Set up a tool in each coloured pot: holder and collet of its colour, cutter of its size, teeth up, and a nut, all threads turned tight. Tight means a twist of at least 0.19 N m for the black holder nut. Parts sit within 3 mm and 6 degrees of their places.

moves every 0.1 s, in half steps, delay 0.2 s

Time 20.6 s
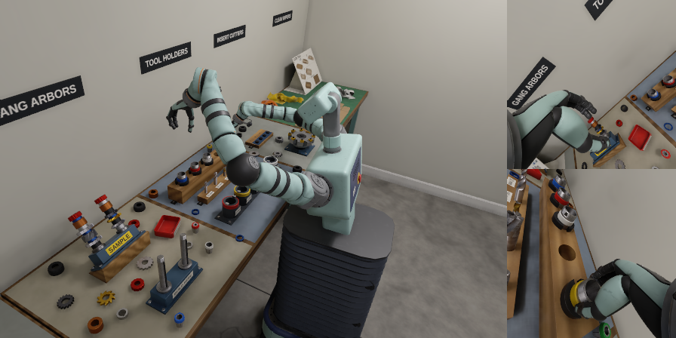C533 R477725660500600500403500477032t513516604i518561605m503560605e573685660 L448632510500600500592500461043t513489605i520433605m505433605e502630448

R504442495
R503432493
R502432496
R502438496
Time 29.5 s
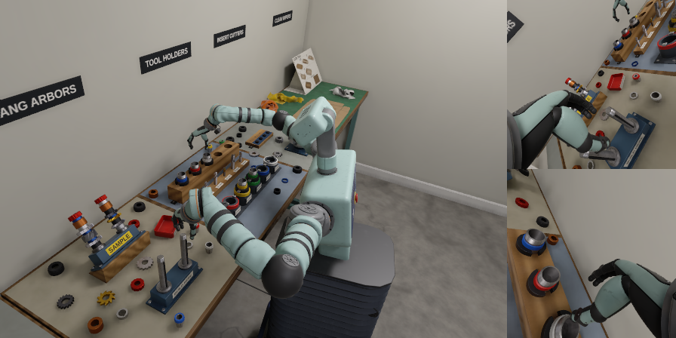C533 R444707604500600500400500502055t513505605i517573606m504573606e542672619 L459688441500600501575500434043t513489605i520433605m505433605e526650375

B497540518
B498529513
B499516507
hold
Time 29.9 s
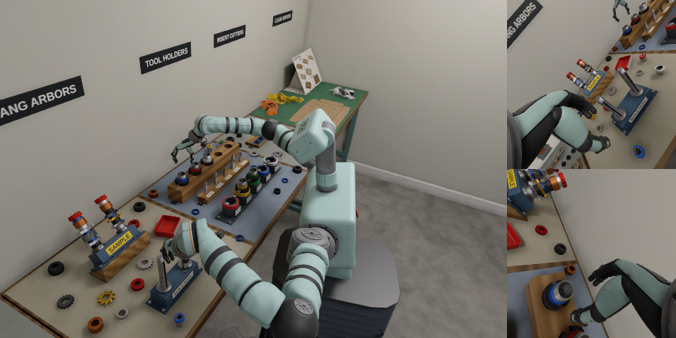C533 R433707572500600501400500495055t513505605i517573606m504573606e528672591 L459688410500600501580501440043t513489605i520433605m505433605e531650346

hold
hold
hold
hold
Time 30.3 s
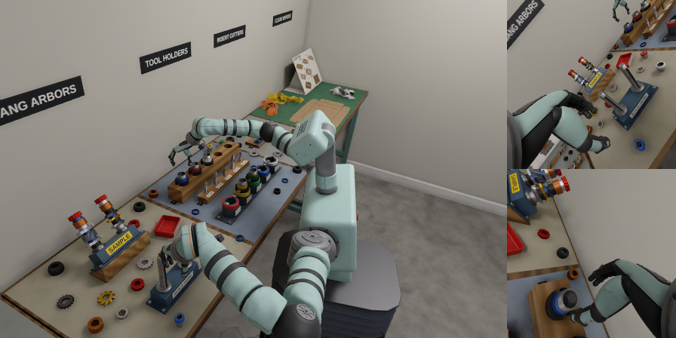C533 R432708572500600500400500495055t513505605i517573606m504573606e527672590 L459688411500600500580500440043t513489605i520433605m505433605e531650345

hold
hold
hold
hold
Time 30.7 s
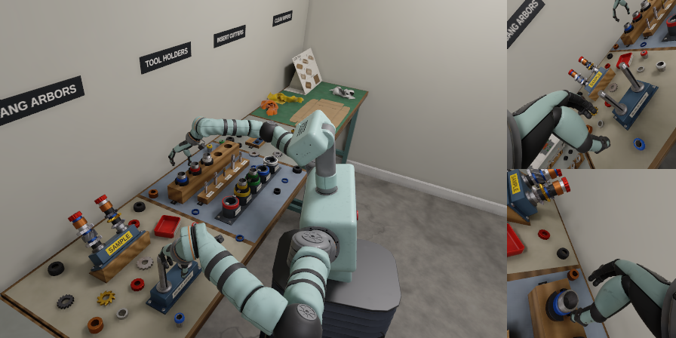C533 R432707571500600500400500495055t513505605i517573606m504573606e527672590 L459688409500600501580500440043t513489605i520433605m505433605e531650345

hold
hold
hold
hold
hold
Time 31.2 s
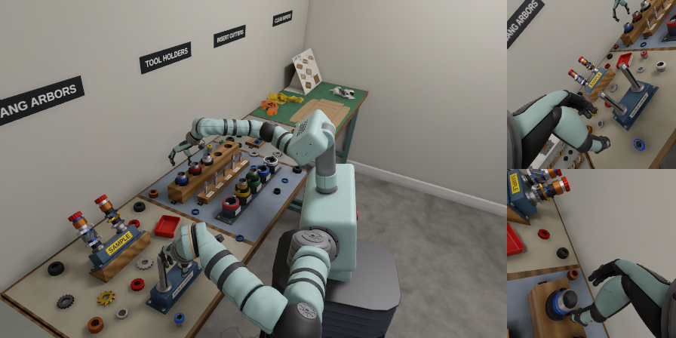C533 R432707571500600500400500495055t513505605i517573606m504573606e527672590 L459688410500600501580500440043t513489605i520433605m505433605e531650345

hold
R502520499
R502546499
R500558500
R500560500
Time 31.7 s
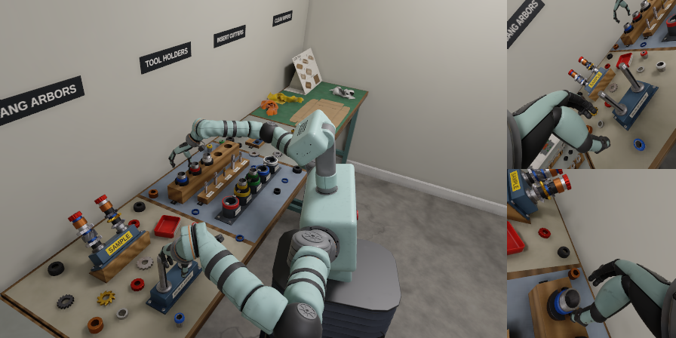C533 R432713571500600500400500495055t513505605i517573606m504573606e527674590 L459688410500600501580500440043t513489605i520433605m505433605e531650345

R502548499
R502534499
R503516501
R503502501
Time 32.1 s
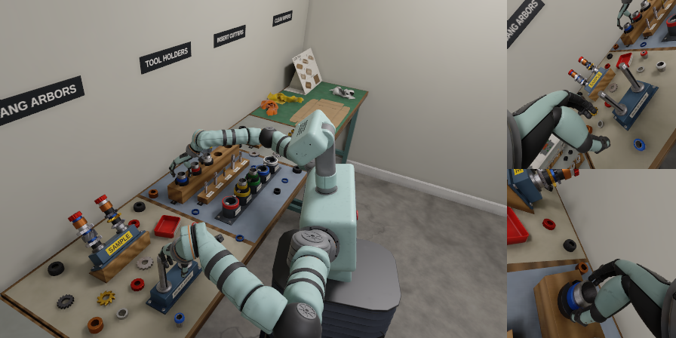C533 R432723571500600500400500495055t513505605i517573606m504573606e527679589 L459688410500600501580500440043t513489605i520433605m505433605e531650345

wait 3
Rt500504500i500497500m500495500
hold
Ri500497500m500495500
Rt500504500i500496500m500494500
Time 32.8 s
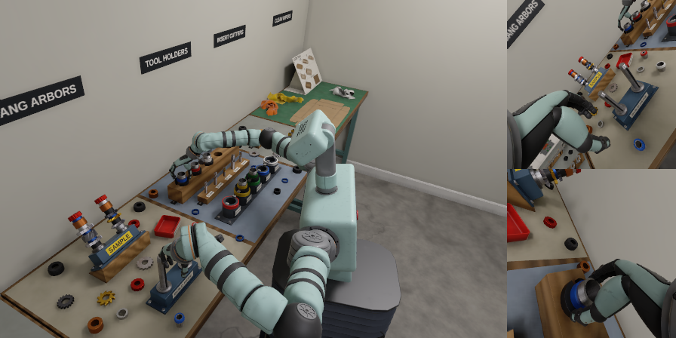C533 R432725571500600500400500495050t513508605i517571606m504570606e527680589 L459688410500600501580500440043t513489605i520433605m505433605e531650345

Rt500504500m500494500
Ri500496500m500494500
Rt500504500i500495500m500494500
Rt500504500i500495500m500494500
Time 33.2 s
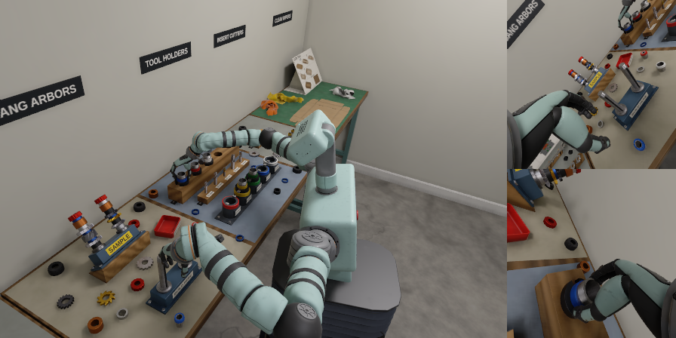C533 R432725571500600500400500495041t513512605i517567606m504563606e527680589 L459688410500600501580500440043t513489605i520433605m505433605e531650345

Rt500504500i500494500m500496500
Rt500505499i500494499m500499499
Rt500505499i500496499m500496498
Rt501517496i500489497m500492497
Rt502523494i500485496m500490497
hold
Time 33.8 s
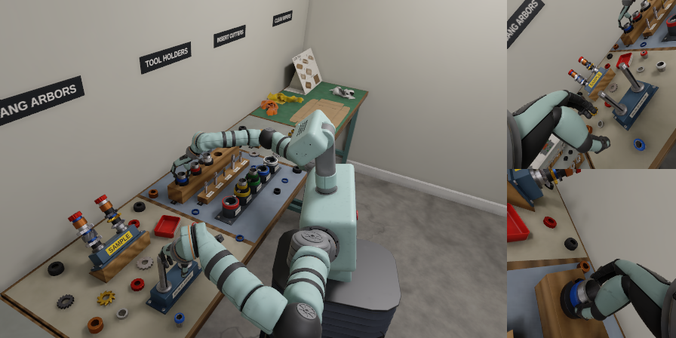C533 R432725571500600500400500495033t513516604i517562605m503560605e527680589 L459688410500600501580500440043t513489605i520433605m505433605e531650345

hold
hold
Ri499485496
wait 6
Rt500511498i500492499m500495499
Rt500501500i500499500m500499500
Rt500499500i500501500m500501500
Rt500499500i500502500m500502500
Rt500498500i500502500m500502500
Rt500498500i500502500m500503500
Rt500492500i500508500m500510500
Rt500493500
Rt500495500i500505500
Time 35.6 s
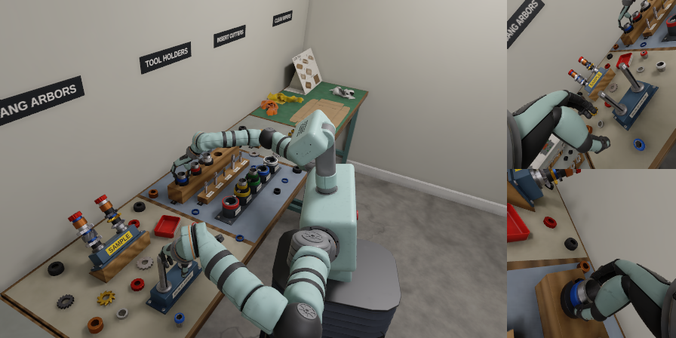C533 R432725571500600500400500495041t513512605i517566605m503565606e527680589 L459688410500600501580500440043t513489605i520433605m505433605e531650345

hold
hold
Rm501500500
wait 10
Rt500505500i500496500m500495500
hold
Rt500505500i500495500m500495500
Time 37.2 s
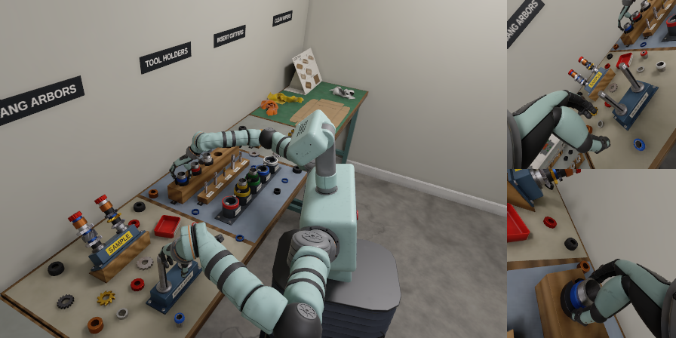C533 R432725571500600500400500495052t513507604i517571605m504571606e527680589 L459688410500600501580500440043t513489605i520433605m505433605e531650345

Rt500504500i500495500m500494500
Rt500504500i500495500m500494500
Rt500504500i500495500m500494500
Rt500504500i500495500m500494500
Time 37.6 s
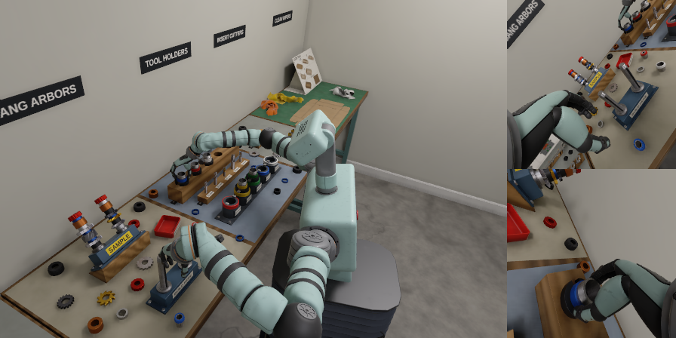C533 R432725571500600500400500495040t513512605i517565605m504564606e527680589 L459688410500600501580500440043t513489605i520433605m505433605e531650345

Rt500504500i500499500m500499499
Rt500510498i500493498m500496498
Rt501522495i500486497m500492497
Rt503531490i500479494m500489496
Rt503529490
Rt503530490i499478494m500488497
hold
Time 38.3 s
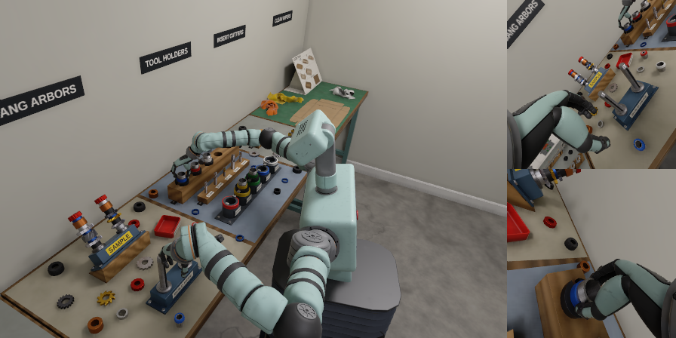C533 R432725571500600500400500495032t513517604i518562605m503560605e527680589 L459688410500600501580500440043t513489605i520433605m505433605e531650345

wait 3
R504488500 L503524501
R504478500 L503554498
R502464499 L503576498
R503448498 L506590499
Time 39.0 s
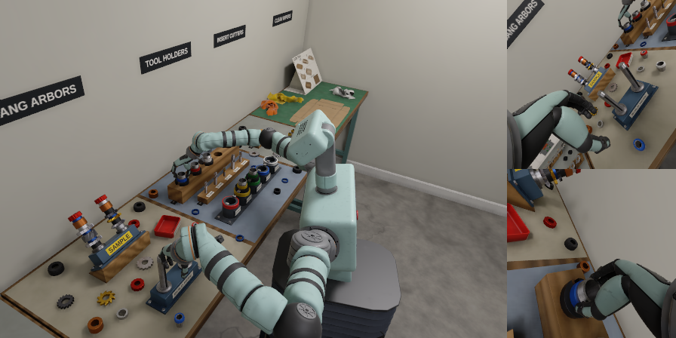C533 R432724571500600500400500495031t513516605i518561606m503559606e527680590 L459692410500600500580500440043t513489605i520433605m505433605e532650345

R505436497 L508598498
R503434498 L505596497
R502438499t502531489i499479493 L505594497
R502442499 L503590498
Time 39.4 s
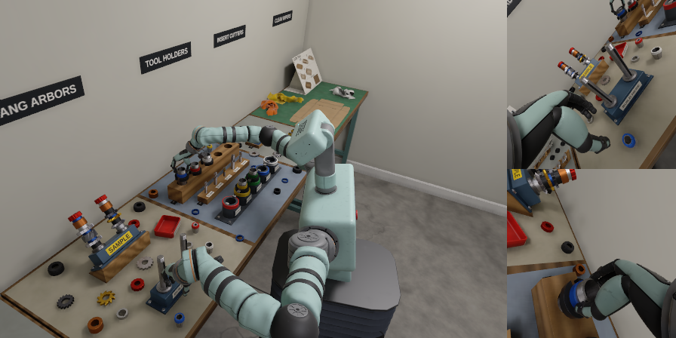C533 R432716571500600500400500495031t513516605i518561606m503559606e527676590 L459710410500600501580500440044t513489605i520433605m505433605e530651345

R507442500 L504570500498500501500
R514442503 L504546500
R530444510 L504522500
R547448516
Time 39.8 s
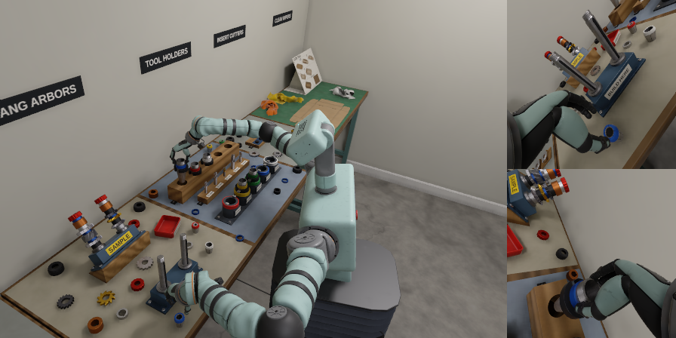C533 R432704572500600500400500495031t513516605i518561606m503559606e528670590 L459731410500600500580500440044t513489605i520433605m505433605e523655346

R567458525
R581470532
R588482535
R588490535
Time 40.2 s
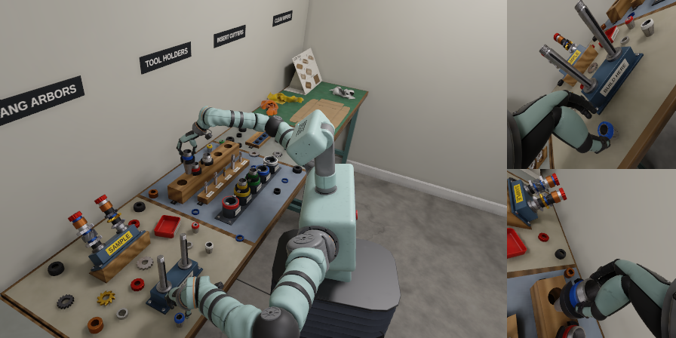C533 R443696576499600500400499495031t513516605i518561606m503559606e540665597 L459733410500600500580500440044t513489605i520433605m505433605e522656346

R589494534
R590496536
R590496536
R589496534
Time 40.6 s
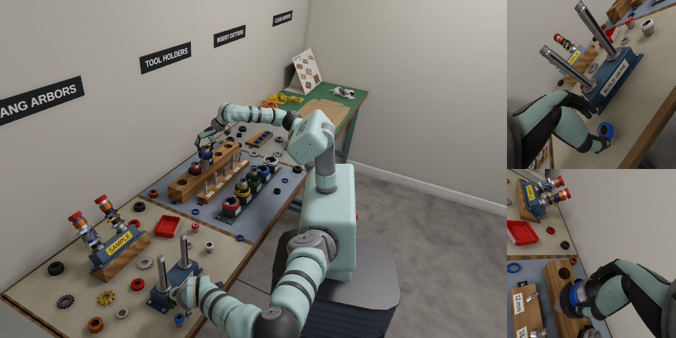C533 R462695584499600500400499495031t513516605i518561606m503559606e560661603 L459733410500600500580500440044t513489605i520433605m505433605e522656346

R589496534
R590496536
R590496536
R590496536e577456469 L502498496
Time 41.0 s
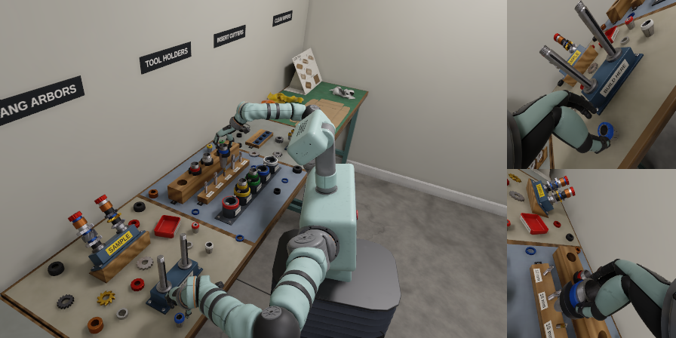C533 R479696591499600500400499495031t513516605i518561606m503559606e576654602 L459733410500600500580500440044t513489605i520433605m505433605e522656346

R590496536
R589494534
R589496534
R588498535
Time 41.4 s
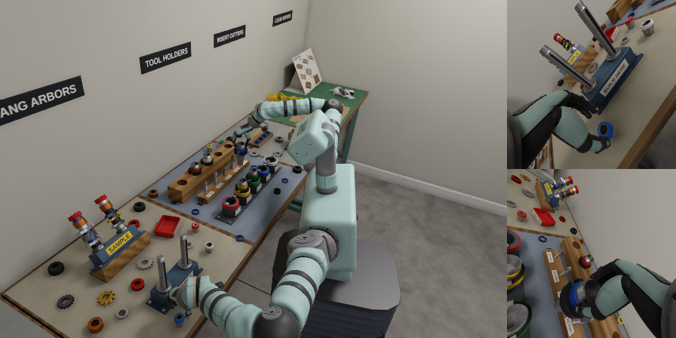C533 R500697600499600500400499495031t513516605i518561606m503559606e598642593 L460733410500600500580500440044t513489605i520433605m505433605e522656346

R580506531
R567514525
R544520518
R524520509
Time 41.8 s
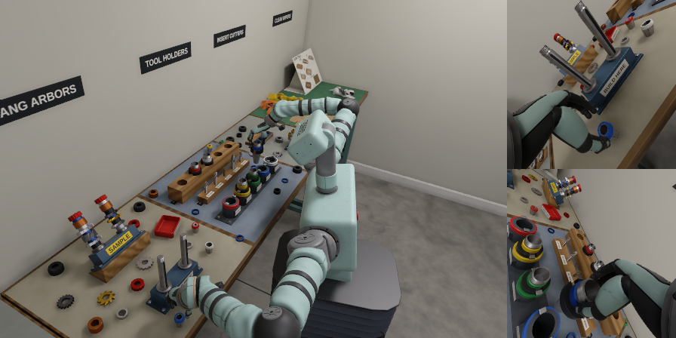C533 R516699607499600500400499495031t513516605i518561606m503559606e608640587 L460733410500600500580500440044t513489605i520433605m505433605e522656346

R510510501
hold
hold
hold
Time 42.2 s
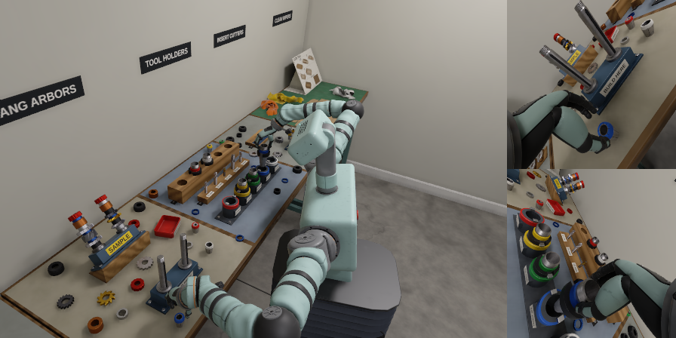C533 R523705610499600500400499495031t513516605i518561606m503559606e611641585 L459733410500600500580500440044t513489605i520433605m505433605e522656346

hold
hold
hold
hold
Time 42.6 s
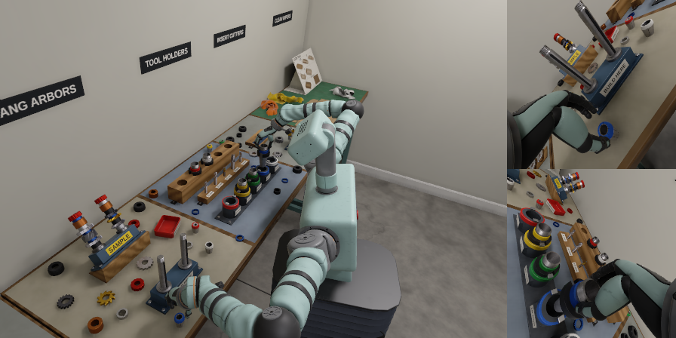C533 R523704609500600500400500495031t513516605i518561606m503559606e611641585 L460733410500600500580500440044t513489605i520433605m505433605e522656346

L502498496
L501498494
hold
hold
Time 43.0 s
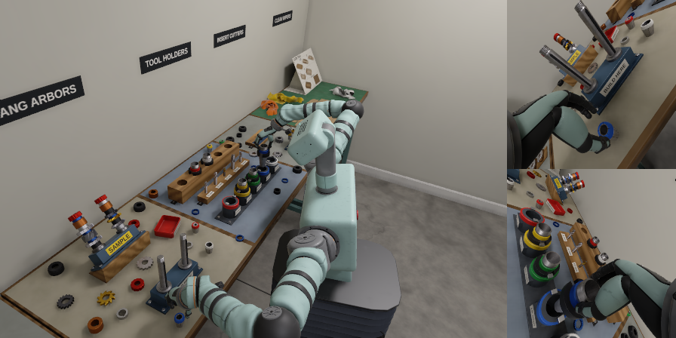C533 R523704609500600500400500495031t513516605i518561606m503559606e611641585 L459733410500600500580500440044t513489605i520433605m505433605e522656346

L501498497
hold
R502504496
R501526494500502500500
